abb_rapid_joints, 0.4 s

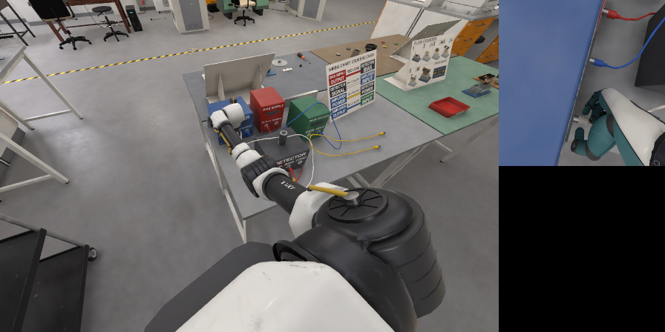R joints 44 12 50 8 -79 117, 637 -355 907, 55 45 -71, -30 -68 -67, 15, tips 17 26 106, 17 68 107, 6 45 71, -10 41 63, -21 40 57. Torso joints 441. Base. Head -38 52. Camera 53 -50 1536, 48 -38 -79, -62 -79 0
MoveAbsJ [43.9,12.3,49.5,7.9,-78.5,117.4], vmax, fine, tool0;
g_MoveTo 14.8;
Set_thumb [16.9,26.4,106.4];
Set_index [17.2,67.6,107.4];
Set_middle [6.1,44.8,70.8];
Set_ring [-10.0,41.2,62.8];
Set_little [-21.2,39.6,57.3];
Set_torso [440.7];
Set_base [0.0,0.0,0.0];
Set_head [-38.1,52.0];

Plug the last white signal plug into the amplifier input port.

MoveAbsJ [41.9,14.2,57.2,8.6,-85.7,115.5], vmax, fine, tool0;
g_MoveTo 20.1;
Set_thumb [16.5,22.1,106.4];
Set_index [16.6,71.0,107.5];
Set_middle [6.3,43.4,74.2];
Set_ring [-9.9,41.2,64.6];
Set_little [-21.0,39.1,61.7];
Set_base [0.2,0.0,0.0];
